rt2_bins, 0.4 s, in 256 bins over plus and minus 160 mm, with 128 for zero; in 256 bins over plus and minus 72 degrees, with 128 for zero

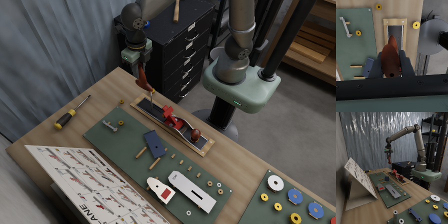R 435 -214 1041, 1 -1 -100, -100 -6 -1, 26. Base. Camera 846 237 1639, -46 -34 -82, -62 78 3

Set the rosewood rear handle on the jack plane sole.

0 121 158 116 128 128 123 255 128 128 128
